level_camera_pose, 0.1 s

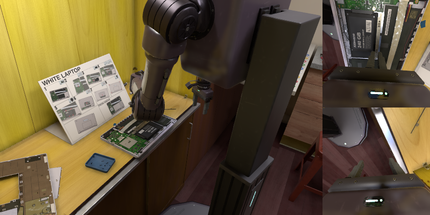R 234 684 1090, -1 100 0, -51 0 86, 76. L -38 701 1001, -1 100 0, -84 -1 55, 9. Base. Camera 1501, 3 54 84, 100 -5 0
R559671522499600500449500586076 L491675500499600500416499555009 B500500500

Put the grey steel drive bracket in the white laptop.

R559671522500600500449500586076 L490675500499600500416499555008
